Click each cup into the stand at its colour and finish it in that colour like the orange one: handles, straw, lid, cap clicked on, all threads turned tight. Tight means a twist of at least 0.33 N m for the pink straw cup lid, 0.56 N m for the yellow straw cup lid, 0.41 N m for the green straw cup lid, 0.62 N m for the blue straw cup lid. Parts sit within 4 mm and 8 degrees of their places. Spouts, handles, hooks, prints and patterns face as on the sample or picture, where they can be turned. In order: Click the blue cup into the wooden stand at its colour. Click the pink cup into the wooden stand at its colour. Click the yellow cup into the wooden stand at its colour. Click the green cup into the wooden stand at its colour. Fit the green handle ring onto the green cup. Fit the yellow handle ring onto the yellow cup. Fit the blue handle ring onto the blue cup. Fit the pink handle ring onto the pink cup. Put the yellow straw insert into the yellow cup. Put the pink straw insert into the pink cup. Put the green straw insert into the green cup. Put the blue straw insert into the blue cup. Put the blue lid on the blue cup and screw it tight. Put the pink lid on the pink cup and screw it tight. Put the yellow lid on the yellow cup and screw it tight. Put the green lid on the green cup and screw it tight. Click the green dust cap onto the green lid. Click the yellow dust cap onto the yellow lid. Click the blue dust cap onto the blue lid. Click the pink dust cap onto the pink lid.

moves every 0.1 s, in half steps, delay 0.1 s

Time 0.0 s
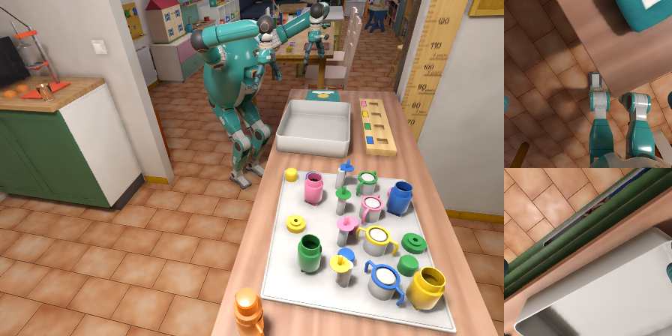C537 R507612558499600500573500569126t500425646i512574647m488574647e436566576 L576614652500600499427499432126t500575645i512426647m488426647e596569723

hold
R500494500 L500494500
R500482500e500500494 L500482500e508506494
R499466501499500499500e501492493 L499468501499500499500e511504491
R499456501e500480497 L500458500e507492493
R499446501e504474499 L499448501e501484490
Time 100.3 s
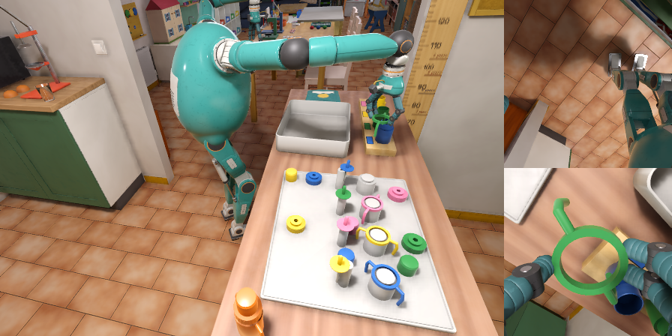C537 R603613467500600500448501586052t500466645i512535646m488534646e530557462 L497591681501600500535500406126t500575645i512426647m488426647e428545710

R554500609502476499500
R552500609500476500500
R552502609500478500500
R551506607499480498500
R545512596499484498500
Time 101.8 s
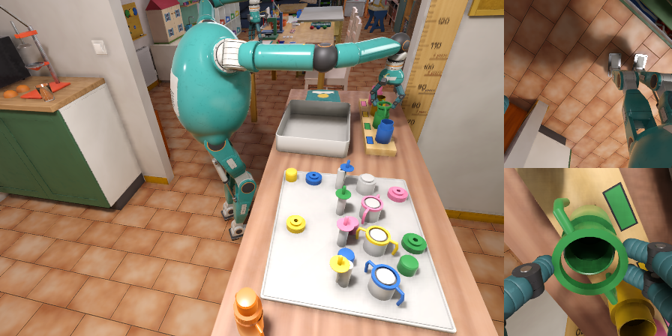C537 R627627517501600500423501564052t500466645i512535646m488534646e554570495 L497591681501600500535499406126t500575645i512426647m488426647e428545710

hold
hold
R499504498499500503500
R501508497498500505500
R502510499
R500510500
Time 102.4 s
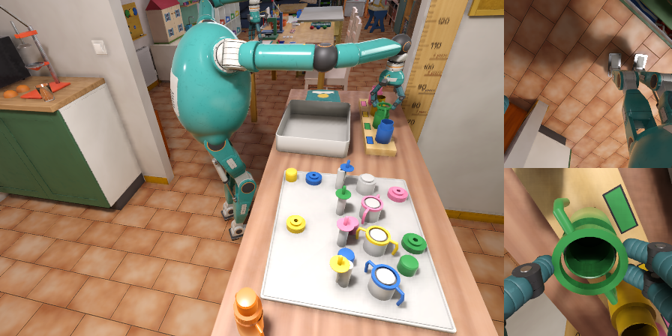C537 R627628516499600500423499564052t500466645i512535646m488534646e555570497 L497591681501600500535499406126t500575645i512426647m488426647e428545710

R499510498
R500510500
R500510500
R500512500
R500512500
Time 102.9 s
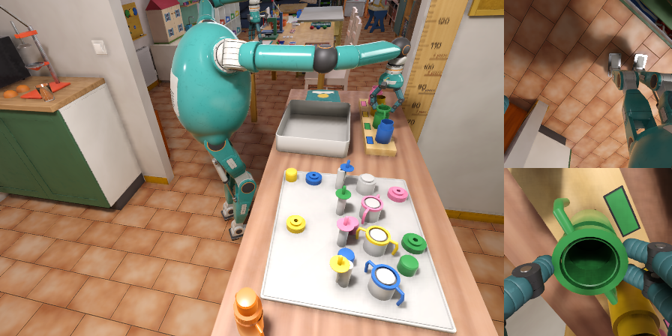C537 R627631516499600500423500564052t500466645i512535646m488534646e555572497 L497591681501600500535499406126t500575645i512426647m488426647e428545710

R500510500
R500510500
R500510500
R498512501
R500512500
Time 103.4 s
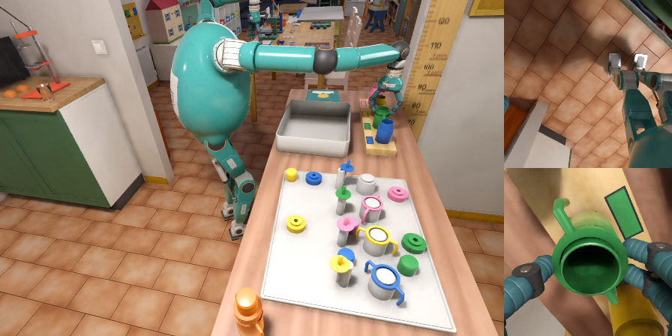C537 R627634516499600500423499564052t500466645i512535646m488534646e555573497 L497591681501600500535499406126t500575645i512426647m488426647e428545710

R500510500
R501508502
R500506500
R500504500
hold
hold
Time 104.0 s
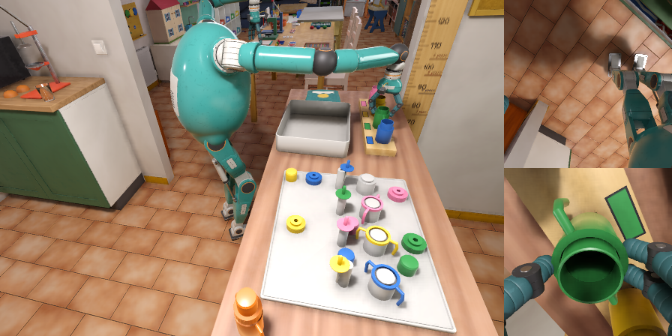C537 R627636516499600500423500564052t500466645i512535646m488534646e555574497 L496591681501600500535499406126t500575645i512426647m488426647e428545710

Rt500507499i500494499m500495499
R500502500t500499500i500499500m500500501
Rt500498500i500502500m500502500
Rt500497500i500503500m500503500
Rt500497500i500504500m500504500
Rt500493500i500507500m500507500
hold
Ri500504500
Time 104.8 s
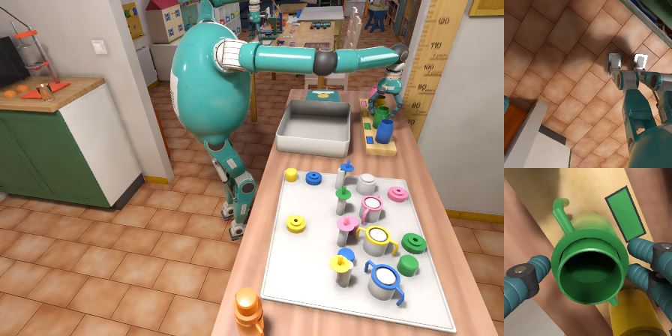C537 R627636516499600500423499564064t500459645i512540647m488540647e555574497 L497591681501600500535499406126t500575645i512426647m488426647e428545710

R500498500t500496500i500503500m500503500
R500488500
R500476500m500502500
R500458500
R500446500
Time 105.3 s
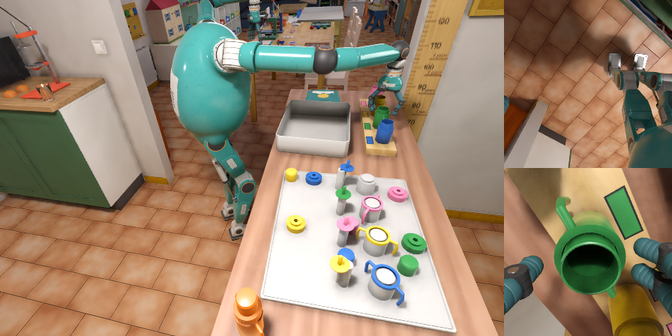C537 R627632516499600500423500564072t500455645i512544647m488544647e555573497 L497591681501600500535499406126t500575645i512426647m488426647e428545710

R500450500
R499466498
R500484500
hold
hold
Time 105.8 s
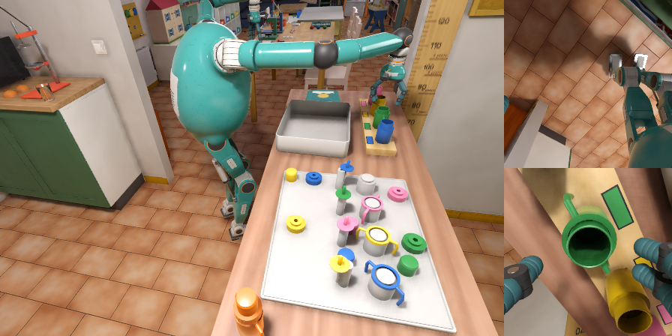C537 R627623516499600500423500564073t500454645i512544647m488544646e555568497 L497591681501600500535499406126t500575645i512426647m488426647e428545710

R500500500
hold
B499497499
B496493497
B493488495
B490483493
B488479491
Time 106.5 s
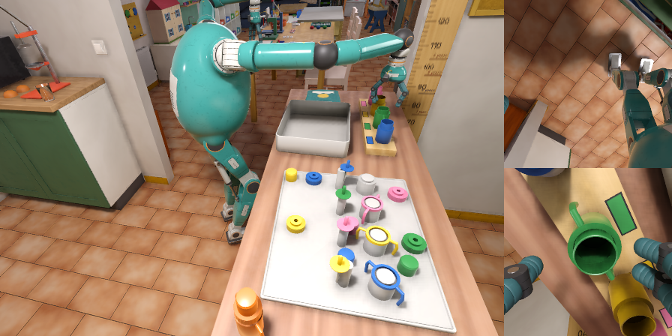C537 R626623512499600500424500565073t500454645i512544647m488544646e554568493 L497591678501600500534499406126t500575645i512426647m488426647e429545707

B485475490
B483471489
B482468487
B481466486
B479465485
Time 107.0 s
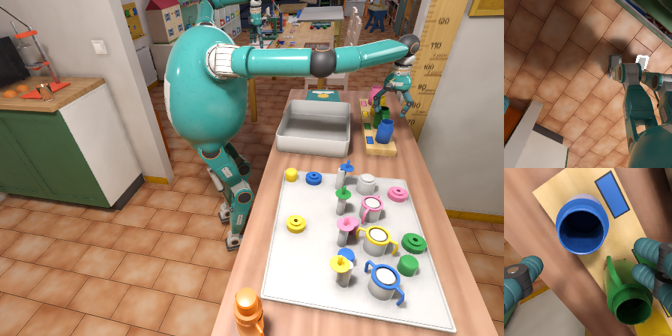C537 R620623489499600500427500568073t500454645i512544647m488544646e548568473 L498591659501600500531499405126t500575645i512426647m488426647e431545691

B479464485
B479464485
B479465486
B480466486
B481467487
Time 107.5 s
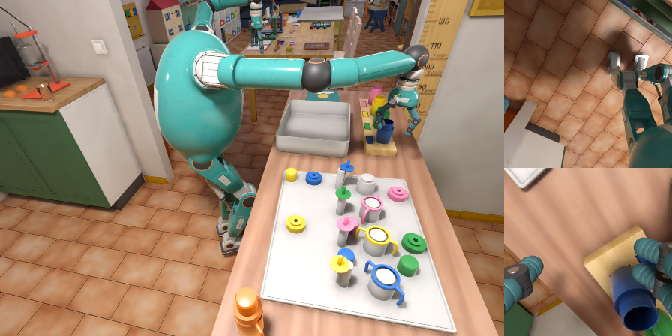C537 R611623456499600500430499572073t500454645i512544647m488544646e538568445 L499591634501600500525500403126t500575645i512426647m488426647e434545670

B483470487
B485473489
B487477490
B489481492
B491485494
